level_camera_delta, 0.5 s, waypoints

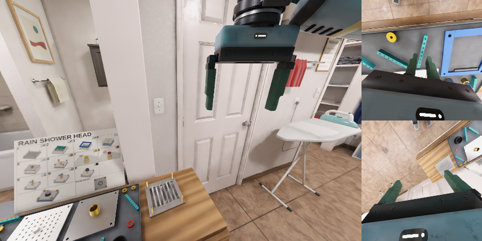R 117 56 233, 0 100 0, -100 0 3, 110. L -492 489 119, -1 100 0, -100 -1 -3, 23. Base. Camera 542, 0 36 93, 100 0 0

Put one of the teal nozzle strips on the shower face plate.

R500499500500500500500 L500525498500499499500 B500500500
